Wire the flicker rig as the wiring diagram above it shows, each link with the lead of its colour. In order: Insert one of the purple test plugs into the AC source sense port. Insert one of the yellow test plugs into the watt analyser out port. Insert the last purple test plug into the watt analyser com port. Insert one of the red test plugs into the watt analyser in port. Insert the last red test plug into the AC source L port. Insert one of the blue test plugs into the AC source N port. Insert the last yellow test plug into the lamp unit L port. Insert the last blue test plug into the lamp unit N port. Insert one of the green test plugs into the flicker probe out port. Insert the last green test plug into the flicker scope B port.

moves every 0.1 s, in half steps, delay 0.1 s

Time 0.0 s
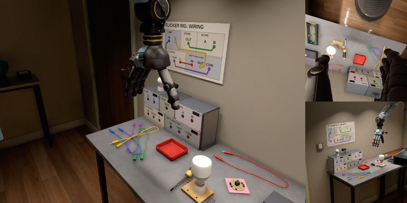C523 R498567418500600500424500565152t500408676i530590678m500590678r470590678e430420367

hold
B505500500
B519500500
B535500500
B547500500
B547500500
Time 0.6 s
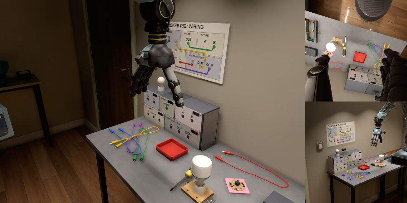C523 R504567425500600500424500565152t500408676i530590678m500590678r470590678e434420372

B539500500
B522500500
hold
hold
hold
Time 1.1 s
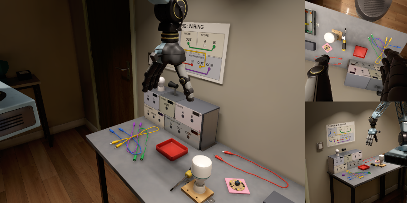C523 R513567435500600500424500565152t500408676i530590678m500590678r470590678e444420384

hold
hold
Ri500504499r500504499
Ri500514494r500514494
Ri500522488r500522488
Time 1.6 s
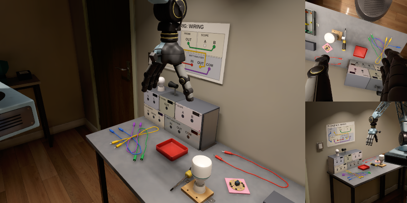C523 R513567435500600500424500565152t500408676i530593677m500590678r470593677e444420384

R500500500i500520488r500520488
Ri500516489r500516489
Ri500514489r500514489
Ri500511491r500511491
hold
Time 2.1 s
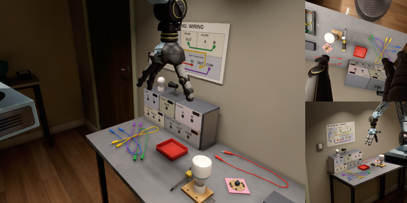C523 R513567435500600500424500565152t500407676i530620661m500590678r470620661e444420384

Rt500501500
R498504504t500504500m500496500
R495508510500498500500t500507500m500493500
R490520525500494502500t500510500m500490500
R485530539502490502500t500511500m500490500
R480544556502486502500t500510499m500490499
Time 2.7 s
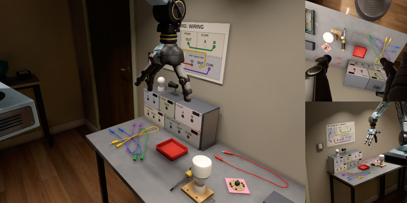C523 R512568437499600500423500563145t500414676i530625657m500583679r470625657e445421385

R473554568502484502500t500508499m500490499
R467562578502482504500t500506500m500490500
R468566582502482504500t500506500m500489500
R468566582502480504500t500507500m500489500
R466566583504480504500t500508500m500488500
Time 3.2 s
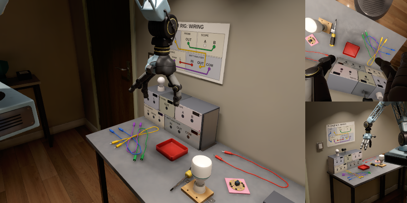C523 R505582454496600501415496552117t500426676i530625657m500566678r470625657e455429394

R466566585504480504500t500508500m500489500
R466568583504480504500t500508500m500489500
R466568585502480504500t500508500m500488497
R466566585502480504500t500509500m500488492
R468566584502482504500t500509500m500488487
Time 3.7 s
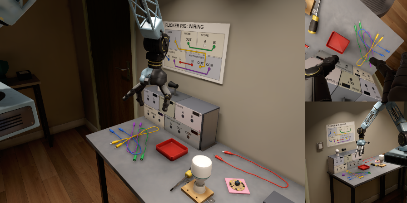C523 R497599475492600502407492536089t500437676i530625657m500549677r470625657e466442408

R468566582502482506500t500510499m500490485
R468566580502480504500t500509500m500490490
R468566580504480504500t500509496m500491495
R466564583504480504500t500510491m500490499
R468564580502482504500t500511486m500490500
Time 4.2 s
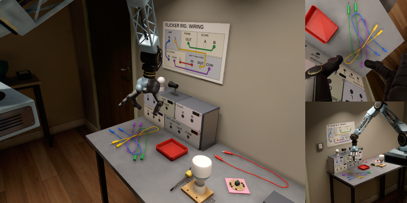C523 R489615495488599502403488520058t500450675i530625657m500531661r470625657e473459424

R469564578500482504500t500511485m500495500
R469562576502482504500t500510490m500494500
R473554570502484504500t500509495
R478546558502486502500t500507499
R483532541502490502500t500506500
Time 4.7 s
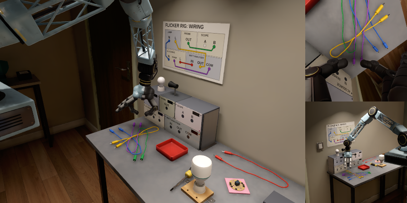C523 R482631515483599500401483504030t500467658i530625657m500520660r470625657e476478439

R488520525t500506501
R495508512502498500500t500506500
R498504504t500505500
Rt500505500
Rt500501499i500499501m500496498r500499501
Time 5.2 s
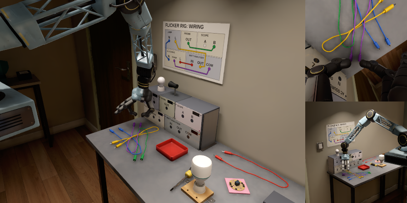C523 R479636521483598500402483499020t500475658i530625657m500519660r470625657e475484444

Rt500500499i500500501m500500499r500500501
Rt500501500m500501500
Rt500502500m500502501
hold
Ri500502498r500502498
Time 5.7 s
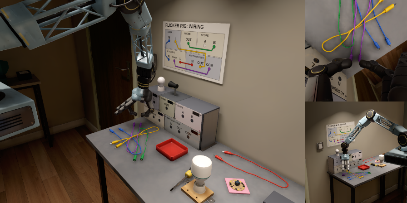C523 R479636521483598500402483499018t500478658i530623658m500519660r470623658e476484444

Ri500502498r500502498
hold
hold
Ri500503497r500503497
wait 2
R500506500
R502514502
R504528504
R505538508
R507552510500498500500
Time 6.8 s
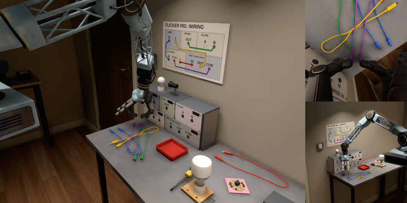C523 R480639522483598500402483499017t500479658i530623659m500519660r470623659e476486445

R505560510
R505558508
R502546504
R502532500
R500522498t500501500i500502498m500498500r500502498
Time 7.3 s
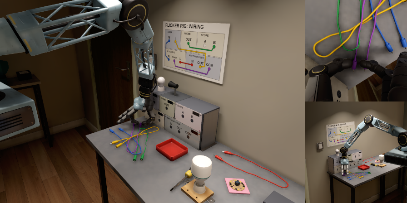C523 R481652524482598500402482498017t500479658i530622659m500519660r470623659e477498449

R500512500t500505500m500495500
R500506500m500495500
R498508500m500495500
R498508498t500503501m500495500
R496508498m500495500
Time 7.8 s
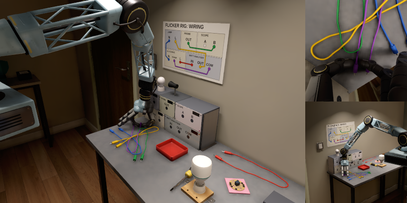C523 R481654524483599500401483499008t500483657i530621660m500514660r470622660e477500449

Rt500503501m500501500
Rt500501499m500494496
Rt500508495i500499500m500483489r500499500
R496502500t500513492i500496503m500473482r500496504
R496494500t500515491i500493505m500475483r500493506
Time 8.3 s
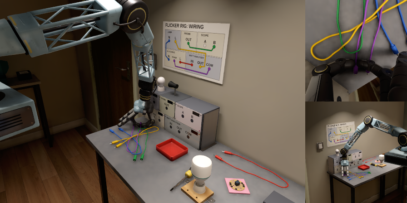C523 R481655524483599500401483499000t500486656i530621661m500508658r470621661e477500450

R498480500t500516491i500494504m500475482r500493505
R500464500t500517491i500497502m500474482r500493505
R500458500t500517490i500499500m500474481r500494504
R500460498t500517489m500473480r500493504
R500470498
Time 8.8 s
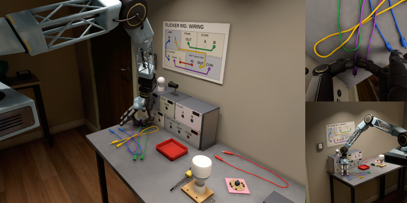C523 R481649524483599500402483498000t500487657i530606672m500508659r470610669e477496448

R502480500t500518489i500504497m500472479r500494503
R500490502r500494503
Rr500493503
Rt500518488m500471478r500494503
Rr500494503
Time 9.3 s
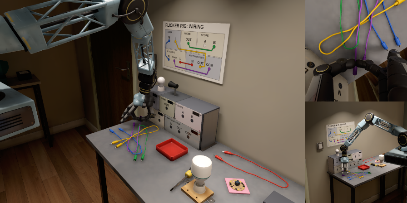C523 R481645524483598500402483499000t500488658i530602674m500508660r470600674e477492447

hold
hold
R500500500500504500500
R500498500500508498500
R502498498500514498500
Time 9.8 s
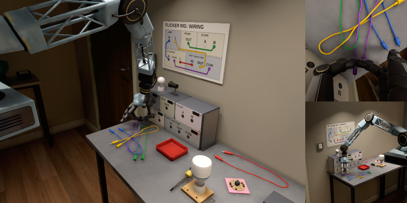C523 R481645524483598500402483499000t500487658i530602674m500508660r470595676e477492447

R502498498500522498500
R504500498500528496500
R504498500500534496500
R504496500502536496500
R504498498502538496500
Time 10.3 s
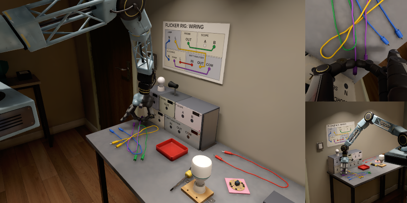C523 R482645524486599503403485519000t500487658i530602674m500508660r470595677e474489449

R504498498500538494500
R504496500500538494500
R504496500498536494500
R506498498498536496500
R506498502500536496500
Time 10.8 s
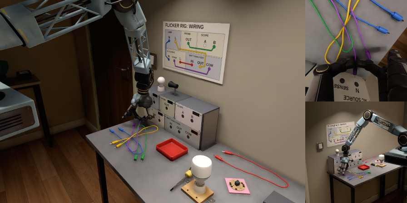C523 R483644523491599507414489550000t500487658i530602674m500508660r470595677e468483453

R504498500500536496500
R504500500498536496500
R508506505498530496500
R519514515498520496500
R525518516
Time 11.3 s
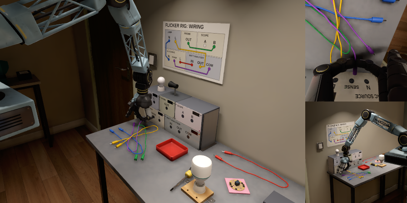C523 R484644524497600508433492573000t500487658i530602674m500508660r470595677e462481458

R521516515500504500500
R513510507
R504504504
hold
hold
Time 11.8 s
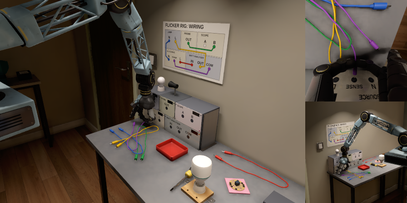C523 R489647527498600507436493577000t500487658i530602674m500508660r470595677e463485460

hold
R502498500
R504496502
R506496504
R506498504
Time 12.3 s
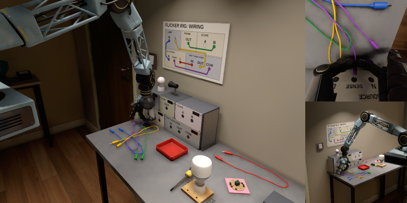C523 R489647527498600507436493576000t500487658i530602674m500508660r470595677e463485460

R506502504
R506504506
R507504508
R506504506
R506504504
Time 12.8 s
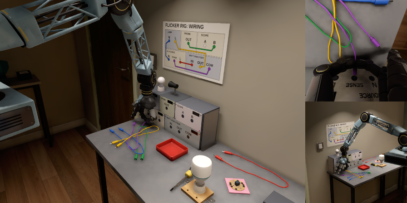C523 R491648528498600507436493576000t500487658i530602674m500508660r470595677e463487460

R506500504
R504494504502500498500
R502488506
R504486506504500496500
R506486506506498494500
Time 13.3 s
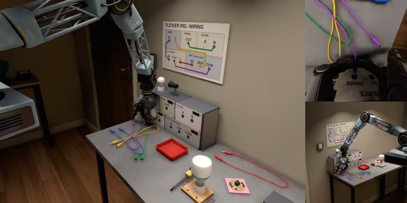C523 R491647529499600508436493576000t500487658i530602674m500507661r470595677e463487460

R508486505507498491500t500520487i500506496m500471477
R509486507507498491500
R509490507506500494500
R511490509505500492500t500520485m500469475
R515488511507500491500
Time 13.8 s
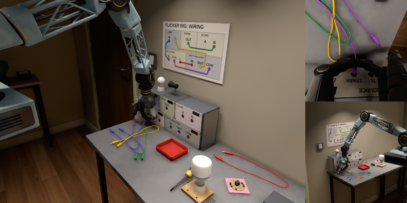C523 R492646529503599512435493576000t500488659i530603674m500508661r470595677e461484461

R517486515507498491500
R519484513
R517484511504500496500
R513488509
hold
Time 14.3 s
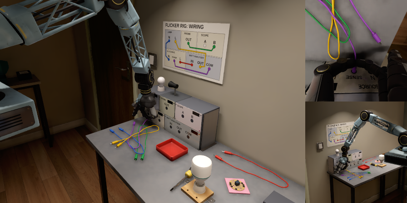C523 R493645530506599514435493575000t500487660i530603674m500507662r470595677e460482461

hold
R513492509
R513494509
R513496509
R513498509
R513500509
R511502509
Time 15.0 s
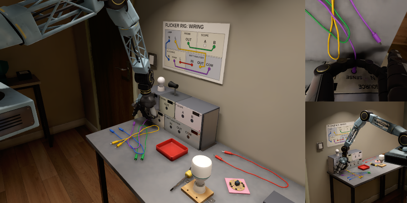C523 R493645530506599514435493575000t500487660i530603674m500508661r470595677e460482461

R509500507
R504498504
R502498502
R500498500
hold
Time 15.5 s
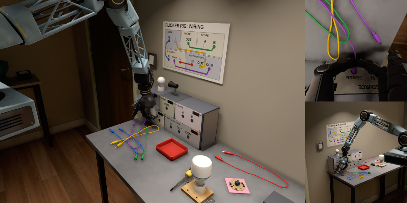C523 R493645530507599515435493575000t500487660i530603674m500507661r470595677e459482462

hold
Rm500469476
R502498502t500515489m500478483r500508496
Rt500503495i500512491m500495493r500517491
R502496502t500494499i500521484m500508498r500528482
R500490498t500493499i500520485m500510499
R496480494t500500499m500504501r500512491
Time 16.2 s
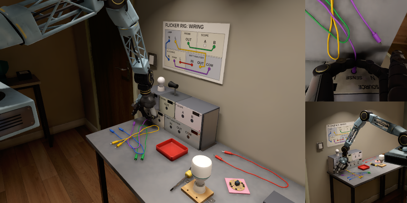C523 R493645530507599515435493575002t500485658i530613667m500510659r470616664e459482462

R485468485t500499500m500502501r500505495
R474460476500502500500t500497499i500504496m500503500
R464462466500512502500t500495500m500505500
R459472461500524502500i500502498
R466486466500534502500i500504496
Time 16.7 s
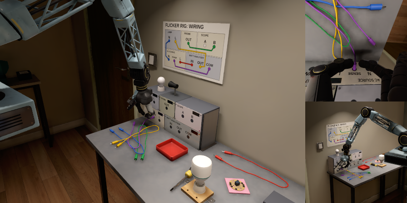C523 R487637525507599515439492579014t500480658i530621660m500518660r470624657e456473460

R476494472500540502500i500503497
R482498477500542502500i500504496
R482500477500542502500i500503497
R480498477500542502500
R482498475500542502500
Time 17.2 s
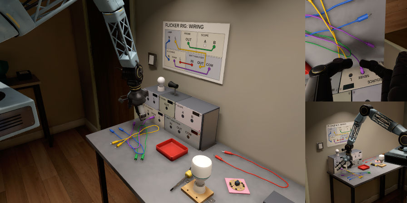C523 R481636518511599513469491595017t500479658i530621660m500519660r470625657e445466464

R482498477500542502500i500503497
R480500477500542502500
R483498479500542502500
R482498477500542502500i500503497
R484498479500542502500
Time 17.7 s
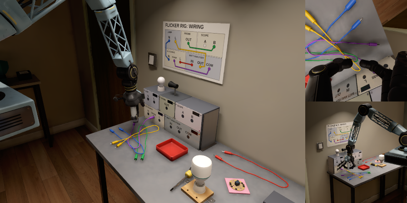C523 R477636513513599509506490599017t500479658i530620661m500519660r470625657e436464468

R482500477500540502500i500503497
R483500479500540502500i500503497
R484498479502542500500i500506494
R487498481502542500500
R487500481502542500500
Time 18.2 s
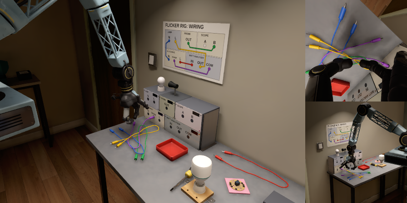C523 R473636507514599506541489590017t500479658i530618663m500519660r470625657e428462472

R487500481502542500500
R487500481502542500500
R487498481502540500500
R487500483502540500500
R489500481502542500500
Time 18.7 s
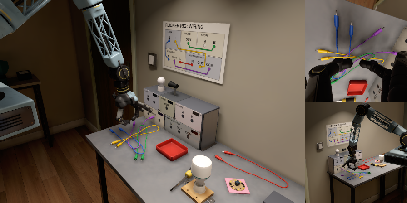C523 R469636503516599502571487570017t500479658i530619662m500519660r470625657e421462475

R487500481502542500500
R489500481502542500500
R487500483502540500500
R489500481502542500500
R487500481502542500500
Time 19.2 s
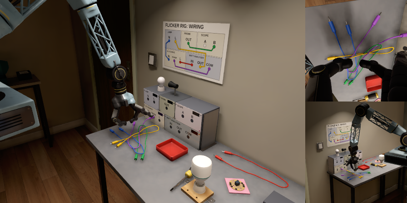C523 R466636498516599499591486539017t500479658i530619662m500519660r470625657e414462478

R489500481502542500500
R489500483502540500500
R489500483502540500500
R491500483502540498500
R489500485502540498500
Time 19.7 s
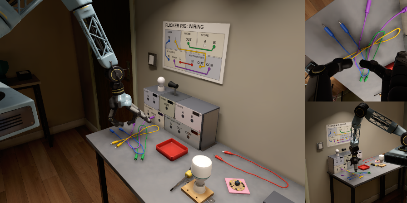C523 R463636493515599495599486504017t500479658i530619662m500519660r470625657e408462480

R491500485502540498500
R491502485502540500500
R493502482500542498500
R493502484500540498500
R491502487500540498500e461518517
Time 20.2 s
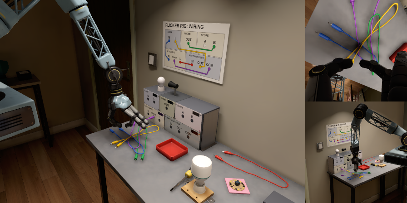C523 R461636489513599491594484469017t500479658i530619662m500519660r470625657e401465483

R493502486502540498500e467516514
R495502486502540498500
R495502486500540498500
R495502486500540498500
R493502486500540498500
